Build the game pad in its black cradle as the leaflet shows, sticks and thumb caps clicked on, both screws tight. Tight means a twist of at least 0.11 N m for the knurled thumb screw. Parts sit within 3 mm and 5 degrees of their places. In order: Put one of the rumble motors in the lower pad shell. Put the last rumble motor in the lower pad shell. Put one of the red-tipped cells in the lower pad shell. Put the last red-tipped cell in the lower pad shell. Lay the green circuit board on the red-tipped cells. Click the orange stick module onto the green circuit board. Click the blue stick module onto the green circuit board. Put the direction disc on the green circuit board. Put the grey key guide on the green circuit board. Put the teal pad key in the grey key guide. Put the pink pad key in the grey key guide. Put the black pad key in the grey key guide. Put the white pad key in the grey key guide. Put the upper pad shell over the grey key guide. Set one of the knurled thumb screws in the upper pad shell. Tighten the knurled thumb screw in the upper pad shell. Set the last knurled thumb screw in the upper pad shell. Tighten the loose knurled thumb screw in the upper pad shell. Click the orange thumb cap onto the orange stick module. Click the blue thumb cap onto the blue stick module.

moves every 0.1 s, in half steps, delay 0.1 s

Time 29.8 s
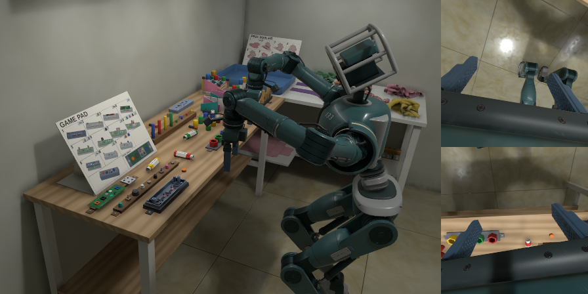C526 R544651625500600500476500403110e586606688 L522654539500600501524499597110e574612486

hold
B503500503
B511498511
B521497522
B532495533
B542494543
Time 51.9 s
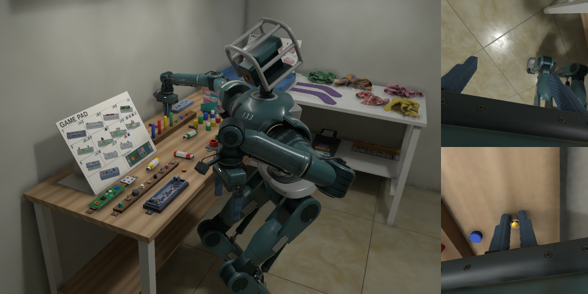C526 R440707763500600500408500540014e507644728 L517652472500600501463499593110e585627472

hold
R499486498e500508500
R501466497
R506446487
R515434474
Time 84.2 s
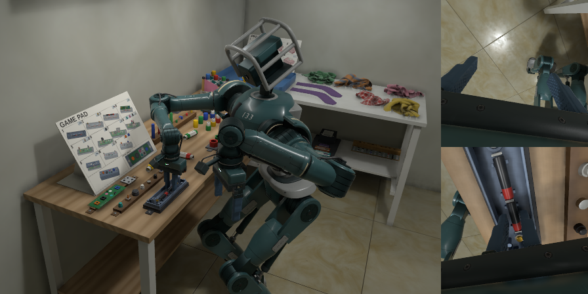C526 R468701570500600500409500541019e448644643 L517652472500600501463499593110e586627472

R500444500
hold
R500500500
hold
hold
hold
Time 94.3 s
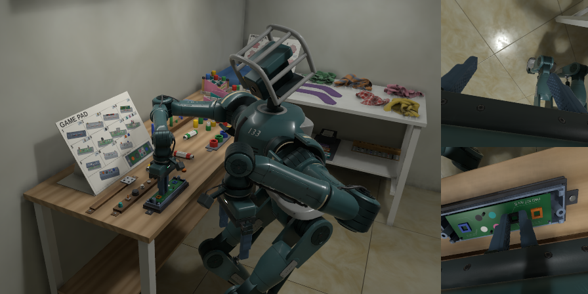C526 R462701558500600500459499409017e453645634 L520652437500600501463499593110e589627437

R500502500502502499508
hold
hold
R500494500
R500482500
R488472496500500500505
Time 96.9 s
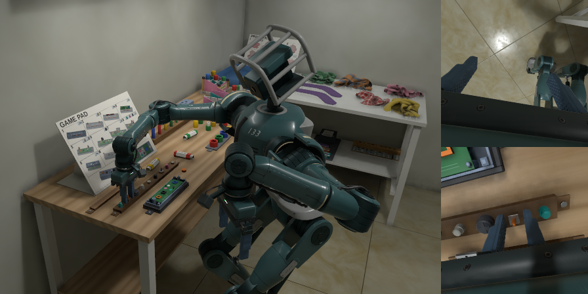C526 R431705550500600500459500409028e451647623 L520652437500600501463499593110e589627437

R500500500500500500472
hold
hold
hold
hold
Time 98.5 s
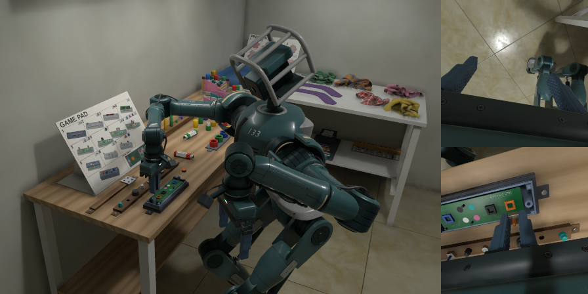C526 R457697551499600500459500409015e451643626 L520652437500600501463499593110e589627437

R504516500
hold
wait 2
R502500499
R502502499
R502506499
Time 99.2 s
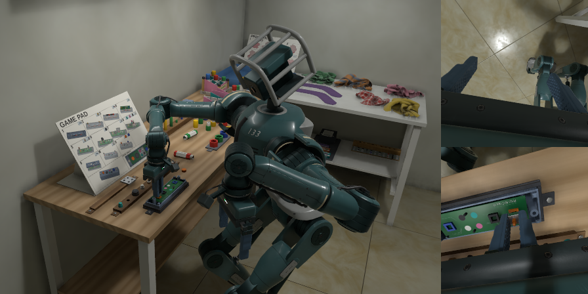C526 R458699551500600500459500409015e451644626 L520652437500600501463499593110e589627437

R500508500
R499506498
R499504498
R500504500
hold
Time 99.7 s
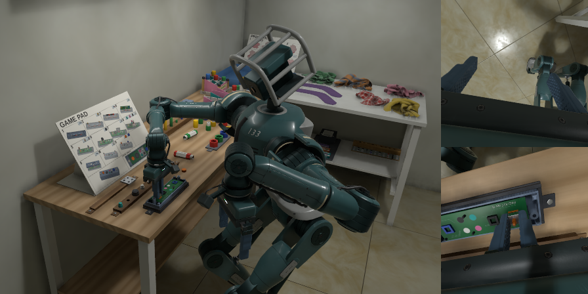C526 R458700551500600500459500409015e451644626 L520651437500600501463499593110e589627437

hold
R500508500
R500512500
R500518500
R498522501
hold
hold
R499526503
R499530503
R500530500
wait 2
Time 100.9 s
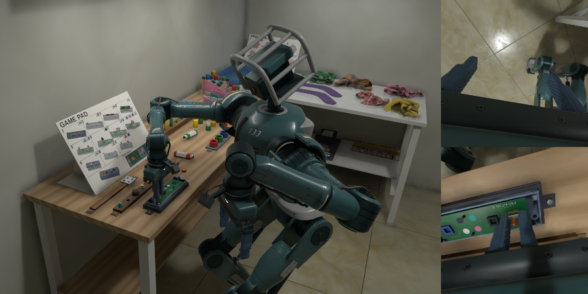C526 R458700551500600500459500409015e451645626 L521651437499600500463499593110e589627437

R498520501
R501512502
R500504500
R500496500
R500494500
hold
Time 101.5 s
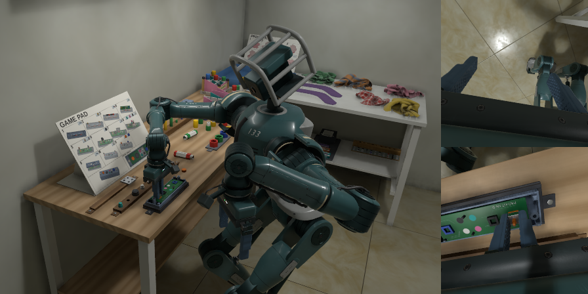C526 R458700551500600500459500409015e451644626 L520652437500600501463499593110e589627437

hold
hold
R500502500
R500506500500500500510
R500506500500500500507
hold
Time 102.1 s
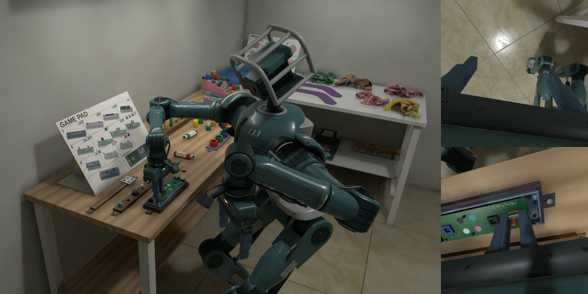C526 R458700551500600500459500409021e451645626 L520651437500600501463499593110e589627437

hold
R500498500
R498484501
R495472503500500500506
R476468515
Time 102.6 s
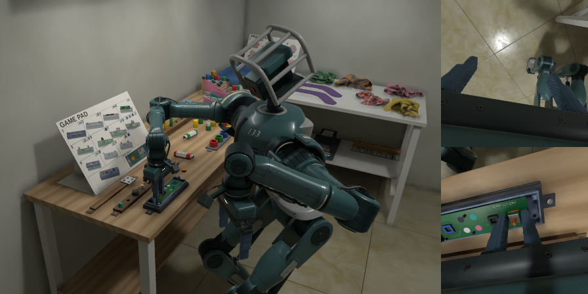C526 R458698551500600500459500409022e451643626 L520652437500600501463499593110e589627437

R453472531
R443482545
R444494553
R461500571
R483502590
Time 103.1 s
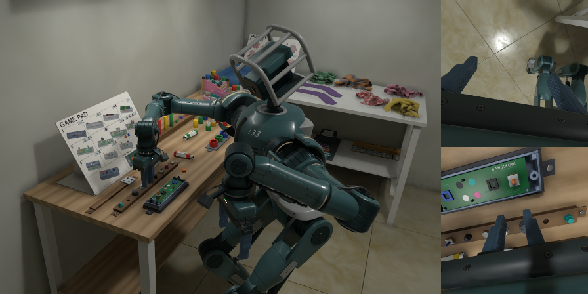C526 R445693564500600500459500409028e454642639 L520652437500600501463499593110e589627437

R508504601
R523504603500500500500
R534504601
R537508599e563498591
R535520587e563500579
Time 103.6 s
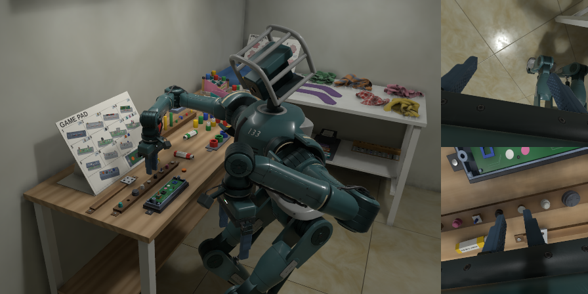C526 R449694589499600500459500409028e467642665 L520651437500600501463499593110e589627437

R527532570e556504560
R516534542e534504536
R507528515
R501514502
hold
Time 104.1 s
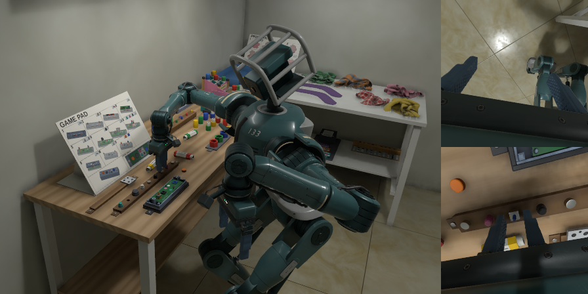C526 R454701601499600500459500409028e475643674 L520652437500600501463499593110e589627437

R500502500
hold
hold
hold
R497502502500498500500
R495504503
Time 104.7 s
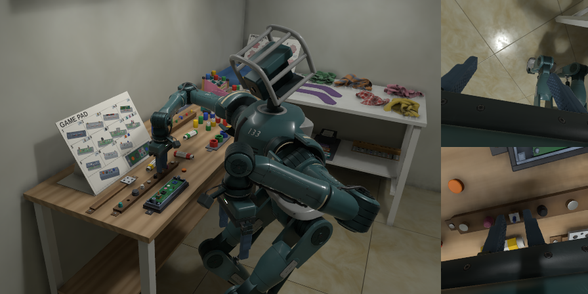C526 R454702601500600500460500408028e475643674 L520652437500600501463499593110e589627437

R498510504
R498516501
R498514501
R500510500
R500506500
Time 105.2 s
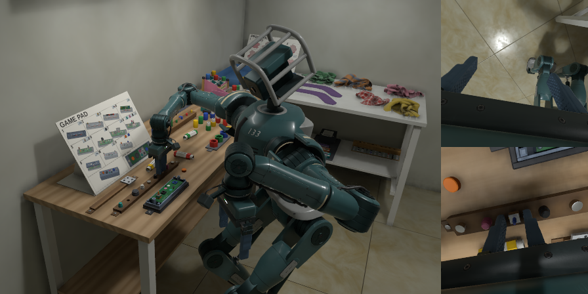C526 R453705602500600500460500408028e475644674 L520652437500600501463499593110e589627437

hold
hold
R500500500499500498472
hold
R500500500500500500500
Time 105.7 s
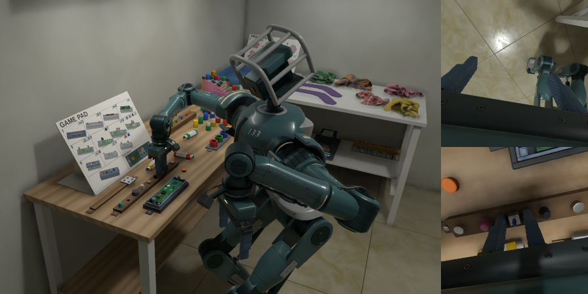C526 R453705602500600500460500408019e475644674 L520652437500600501463499593110e589627437

hold
hold
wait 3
R500482500
R504464495
R516450476
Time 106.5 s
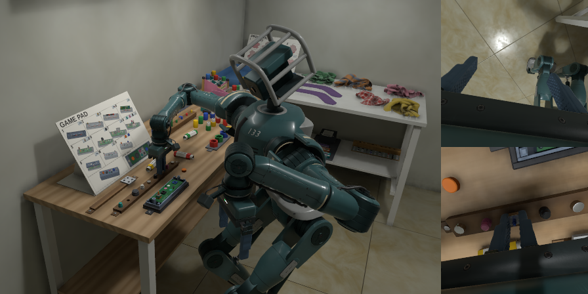C526 R453701601500600500460500408015e475643674 L520652437500600501463499593110e589627437

R532446452
R546460430
R556478416
R555502417500502500500
R546518430
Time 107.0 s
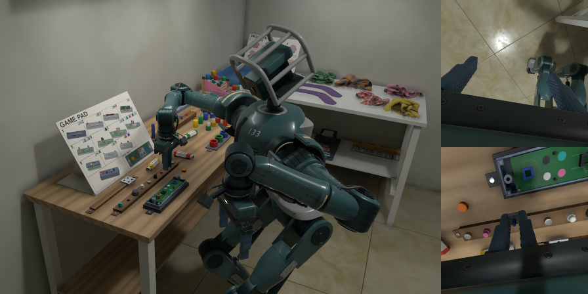C526 R464693585500600500460500408015e463642659 L520652437500600501463499593110e589627437

R528528457
R511528484
R502518496
Re500498500
hold
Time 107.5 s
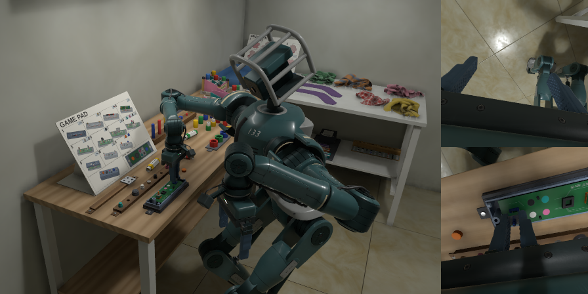C526 R470698577500600500459500409015e459644653 L520651437500600501463499593110e589627437

hold
R502502499
R502504499
R502506499
R499506498
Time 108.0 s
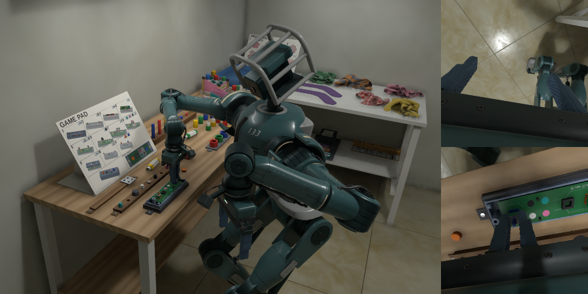C526 R470699577500600500459500409015e459644652 L520652437500600501463499593110e589627437

R499506498
R500506500
hold
hold
R500506500
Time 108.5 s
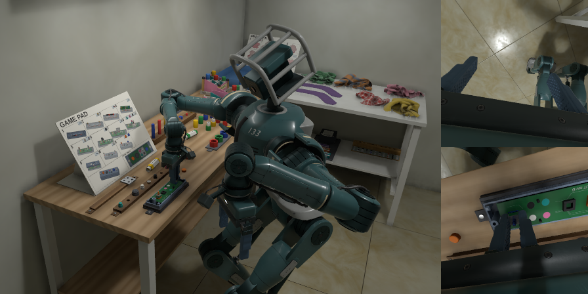C526 R470700577500600500459500409015e459645652 L520651437500600501463499593110e589627437

R500512500
R500516500
R500520500
R500524500
R500528500
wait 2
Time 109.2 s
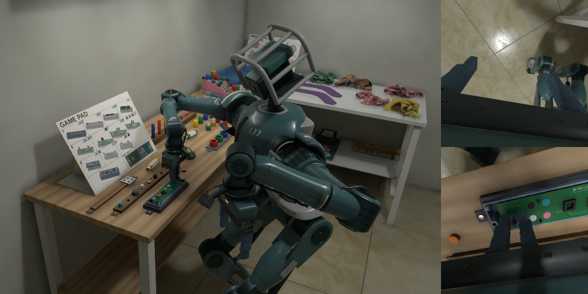C526 R470700577499600500459499409015e459645652 L521652437499600501463499593110e589627437

R500520500
R500512500
R500504500
R500496500
R500494500
hold
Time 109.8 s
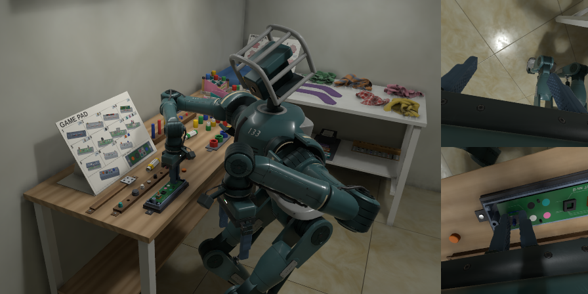C526 R470700577500600500459500409015e459645652 L520652437500600501463499593110e589627437

hold
R500500500
hold
R500502500
R500506500500500500510
R500504500500500500507
hold
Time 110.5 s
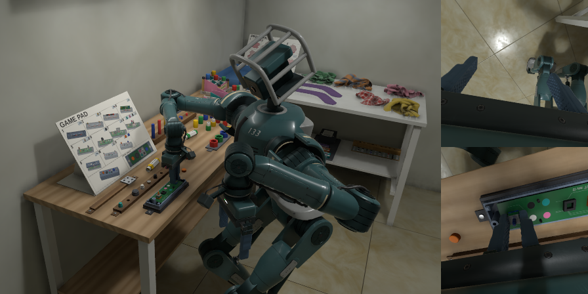C526 R470700577500600500459500409022e459645652 L520651437500600501463499593110e589627437

R500500500
R500498500
R500488500
R500472500500506500517
R494448499500528500500
R488432496500550500500e496462493 Le500502500
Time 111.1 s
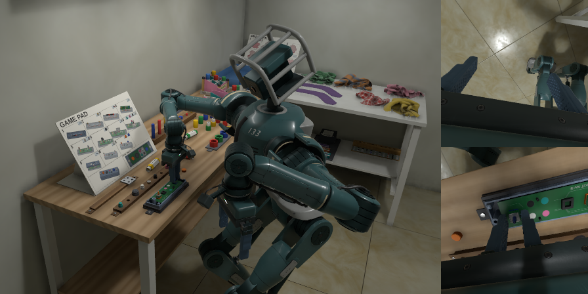C526 R470696577500600500455500410030e459642652 L520652437500600501463499593110e589627437

R476436487500562500500
R462450481501568502500
R445476475500568500500
R431498467500568500500
R424518464500566500500
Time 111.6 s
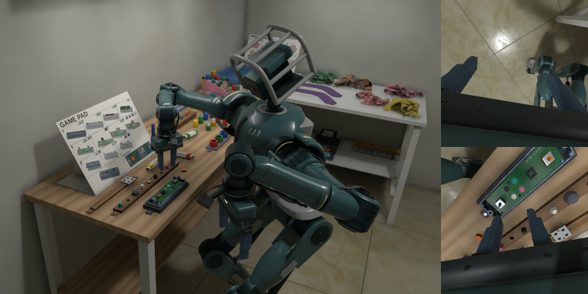C526 R458684571500600500410500457039e457637647 L520651437500600501463499593110e589627437

R423530463501566502500
R424540464501568502500
R427546465498568501500
R438552472498566501500e490516469
R454554479499562503500
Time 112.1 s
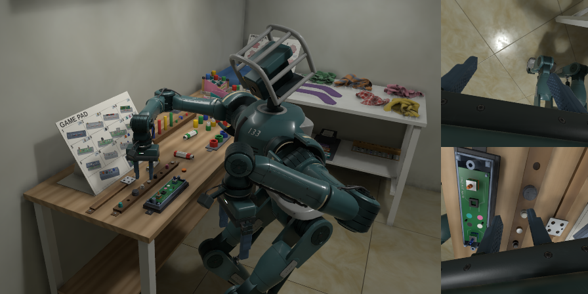C526 R439694562501600500402501518039e453641636 L520652437500600501463499593110e589627437

R474544488499546503500
R491530496500526500500
R498516501500512500500
hold
hold
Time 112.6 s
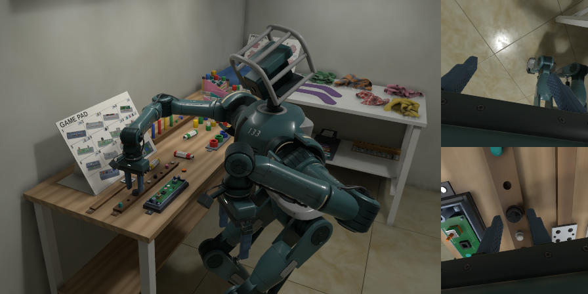C526 R435701560500600500409500541039e453644634 L520652437500600501463499593110e589627437

hold
R500508500
R502516499
R502518499500502500500
R500516500
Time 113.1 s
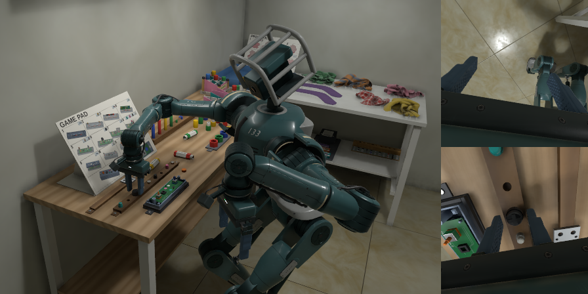C526 R435704560500600500409500542039e453645634 L520652437500600501463499593110e589627437

hold
hold
R500500500
R500500500500500500480
hold
hold
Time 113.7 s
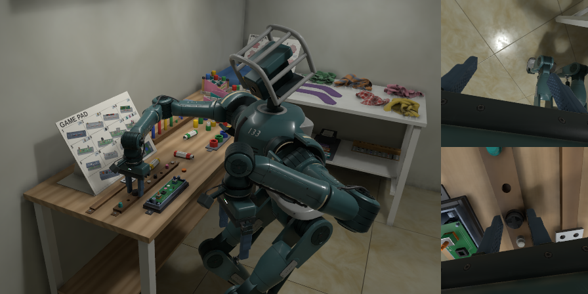C526 R435705560500600500409500542031e453645634 L520652437500600501463499593110e589627437

hold
hold
hold
hold
R500500500500500500490
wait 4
R500484500
R504468500
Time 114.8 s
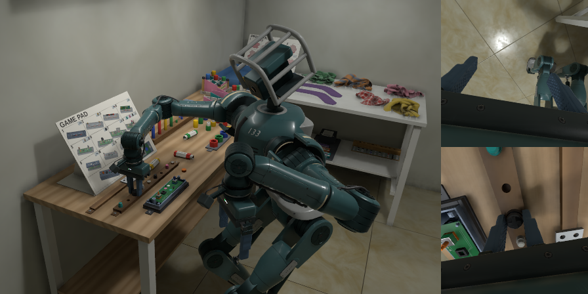C526 R435704560500600500409500542026e453645634 L520652437500600501463499593110e589627437

R521454499
R541450498500498500500
R570464495
R591484491
R594500492502498499500
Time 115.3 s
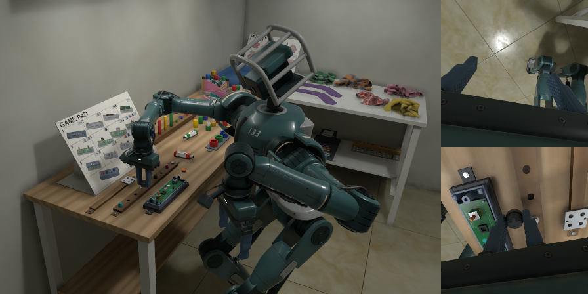C526 R449694559500600500409500541025e453641635 L520652437500600501463499593110e589627437

R581510495
R553518495
R527518498
R509512499
hold
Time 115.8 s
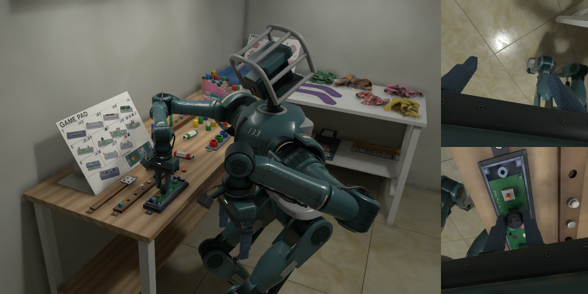C526 R462698558500600500408500540025e452643634 L520652437500600501463499593110e589627437

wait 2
R499500498
R499502498
R499508498
R500512500
R500510500
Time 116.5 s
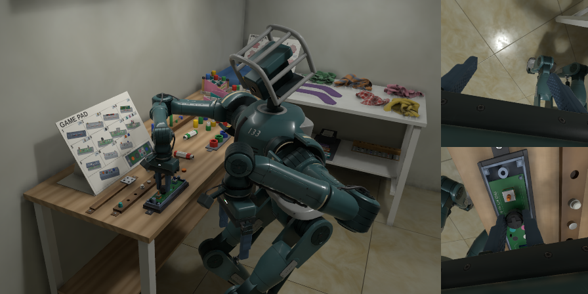C526 R462699558500600500408500540025e452644633 L520652437500600501463499593110e589627437

R500506500
hold
R500502500
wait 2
R500502500500500500510
R500502500500500500507
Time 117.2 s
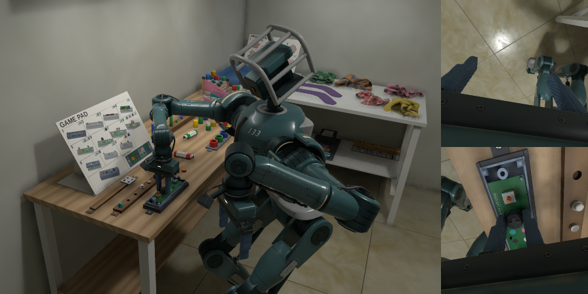C526 R462700558500600500408500540034e453644633 L520652437500600501463499593110e589627437

hold
hold
R500492500
R500478500e499480498
R498458501
R493440504
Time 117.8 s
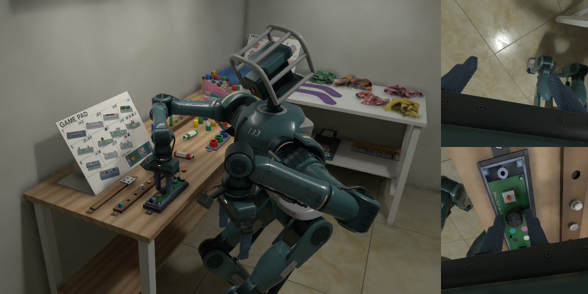C526 R462697558500600500408500540032e452641634 L520652437500600501463499593110e589628437

R481438514500502500523
R464454525
R448478537500502500500
R432500546500502500500
R423518554500502500500
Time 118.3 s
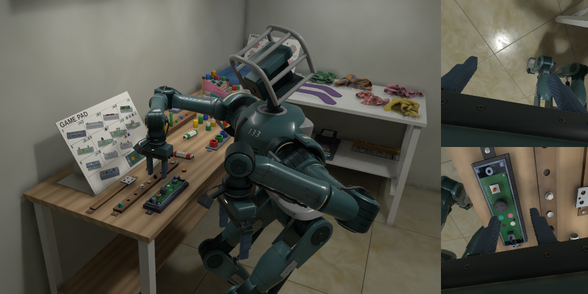C526 R450686566500600500409500542055e455637641 L520652437500600501463499593110e589628437

R420530556
R420538556500502500500
R420540554
R427542550501502502500
R439544542
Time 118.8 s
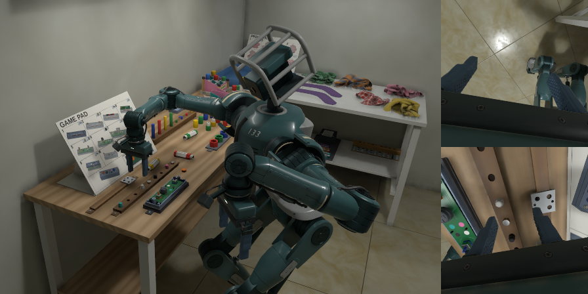C526 R429696580500600500410500543055e458642650 L520652437500600501463499593110e589628437

R457540529498502501500
R479532515
R494520506501502502500
R500510500
hold
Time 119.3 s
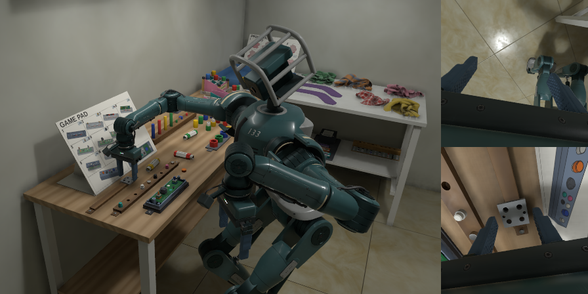C526 R423703585500600500410500544055e459645652 L520652437500600501463499593110e589628437

hold
hold
R500508500
R502516499e500498500
R502516499
R500510500
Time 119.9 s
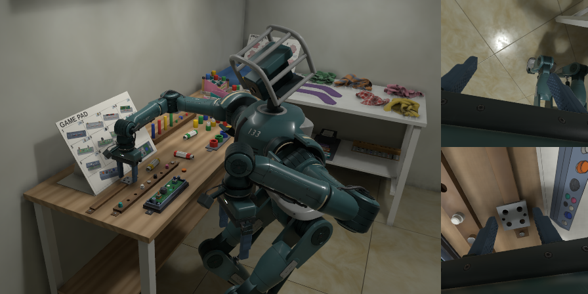C526 R423705584500600500410499544055e459645651 L520651437500600501463499593110e589627437

hold
hold
R500500500500500500480
hold
hold
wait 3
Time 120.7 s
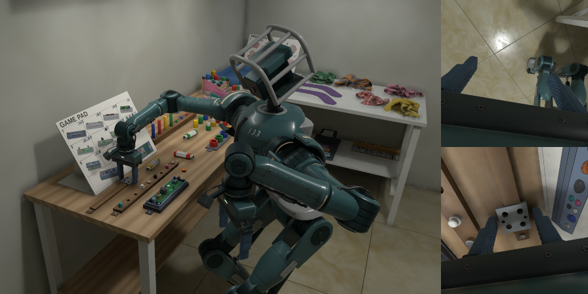C526 R423706584499600500410499544048e459645651 L520652437500600501463499593110e589627437

hold
hold
hold
hold
R502486499500500500490
R508470498
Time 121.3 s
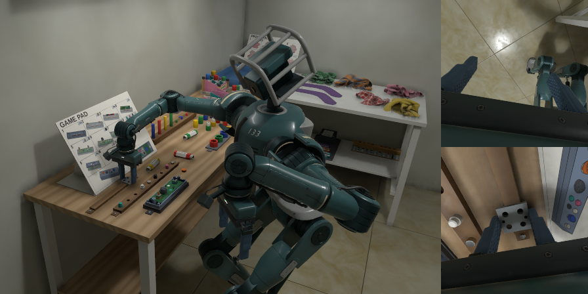C526 R424705584500600500410499544043e459645651 L520652437500600501463499593110e589627437

R523456491500498500500
R542452484
R564458475499498498500
R582468469499498498500
R591480465502498499500
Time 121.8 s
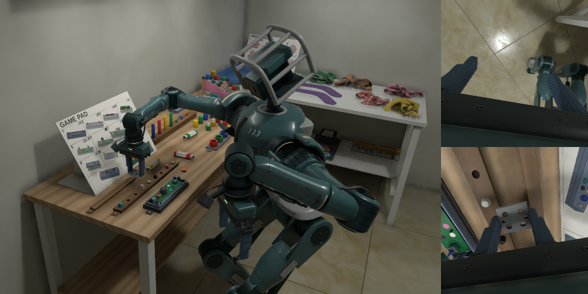C526 R437694579500600500410500543043e459641652 L520652437500600501463499593110e589627437

R595488463502498499500
R595496463500498500500
R591502465500498500500
R578516471
R561528477501498497500e489504474
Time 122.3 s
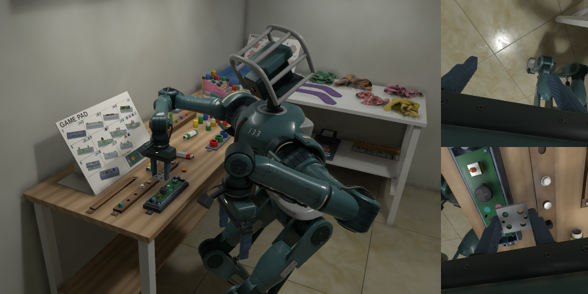C526 R461694570499600500409499542043e456642646 L520652437500600501463499593110e589627437

R536530485e493508485
R513524494500498500500
R502514499
R500504500
hold
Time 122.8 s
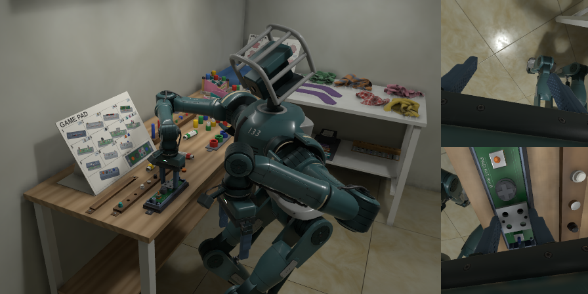C526 R466699568500600500408500540043e455643643 L520652437500600501463499593110e589627437

hold
R499500498
R501502497500502500500
R502506499
R502508499
R500510500
R500510500
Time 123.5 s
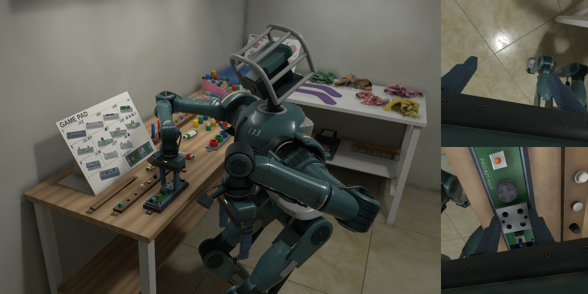C526 R466701568500600500409500541043e455644643 L520652437500600501463499593110e589627437

R500508500
R500504500
R500502500
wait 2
R500502500500500500510
R500502500500500500508
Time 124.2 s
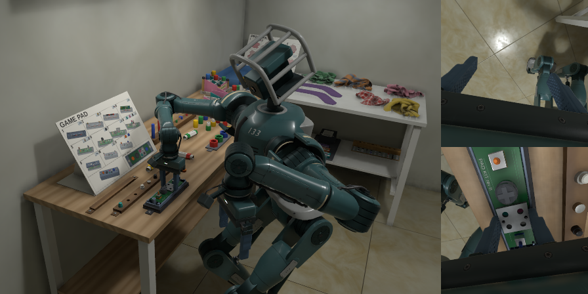C526 R466702568500600500409500541049e455645643 L520652437500600501463499593110e589627437

hold
hold
R500492500
R500478500
R491464494500500500472
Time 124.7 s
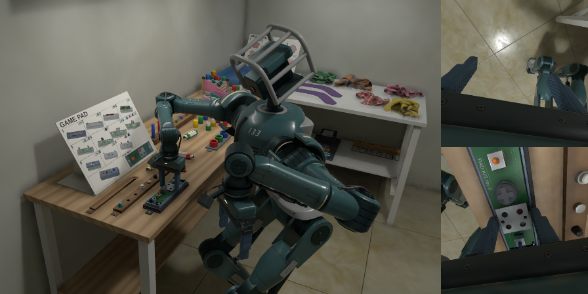C526 R466700568500600500409500541051e455644643 L520652437500600501463499593110e589627437

R476456484
R455462469
R432480455
R417496445
R412508441
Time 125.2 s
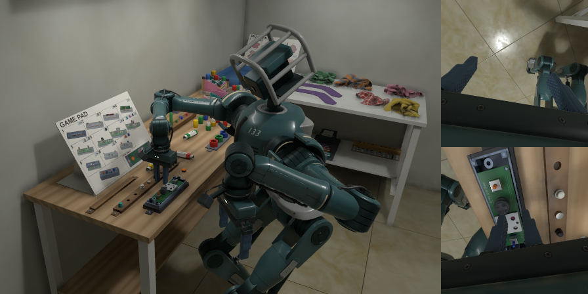C526 R455693560500600500409500541023e453641634 L520652437500600501463499593110e589627437

R412514441
R411514440
R416516444e495500435
R427518451e498500436
R445520464
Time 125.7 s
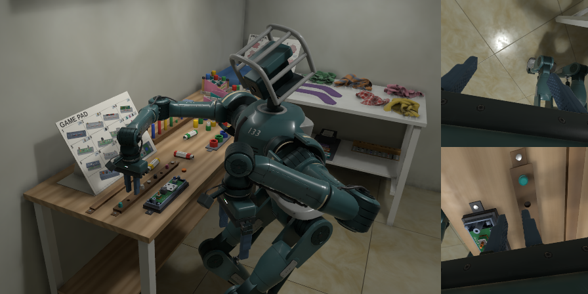C526 R431697543501600501409500541023e451642616 L520652437500600501463499593110e589627437

R469522479
R486518492
hold
hold
R502502499498500501500
